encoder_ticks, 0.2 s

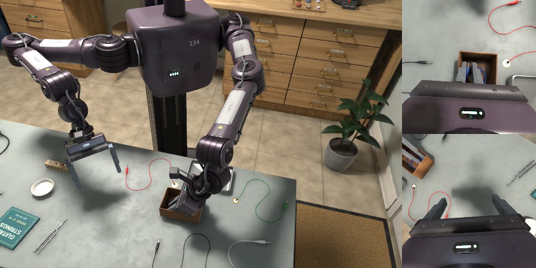R joints 90 121 -88 144 -60 -7 -72, 353 -373 79, 54 7 -84, 7 -100 -4, 110. L joints 90 -17 -106 34 -64 46 -157, 507 -198 21, -32 -48 -82, -80 60 -5, 12. Torso joints 612. Camera 1008 -346 823, -65 31 -69, 41 91 2
3078,3428,1043,3689,1370,1969,1231,110,3067,1853,839,2440,1320,2566,263,12,612

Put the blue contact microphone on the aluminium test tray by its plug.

3078,3425,1044,3689,1369,1968,1233,110,3066,1841,821,2420,1321,2587,262,0,612
